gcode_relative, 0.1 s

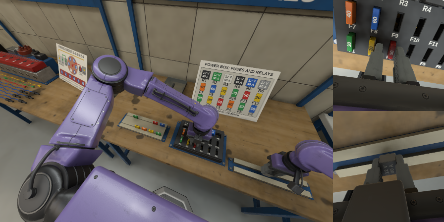R 402 -334 59, 1 0 -100, 2 -100 0, 27. L 404 -5 75, 0 0 -100, 8 -100 0, 22. Base. Head 22 51. Camera 121 28 623, 58 24 -78, 38 -92 0

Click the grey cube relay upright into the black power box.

T1 G91 G1 X8.6 Y16.5 Z9.3 A0.0 B0.4 C-7.2 S0.0
T2 G91 G1 X-1.5 Y28.4 Z2.5 A-0.3 B0.4 C7.8 S21.7
